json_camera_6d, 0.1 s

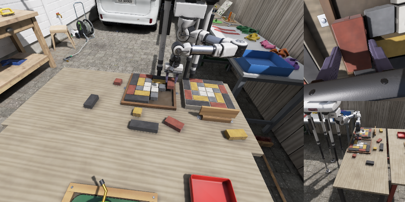R 130 -137 958, -8 73 68, -99 -12 2, 49. Base. Camera 1405, 6 -73 -68
{"arm": {"position": [0.130, -0.137, 0.958], "rotation": [-0.095, 0.671, -0.735, -0.992, -0.121, 0.018], "gripper": 0.049}, "base": [0.000, 0.000, 0.000]}

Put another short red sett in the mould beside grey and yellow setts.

{"arm": {"position": [0.126, -0.133, 0.965], "rotation": [-0.095, 0.671, -0.736, -0.993, -0.121, 0.018], "gripper": 0.039}, "base": [0.000, 0.000, 0.000]}
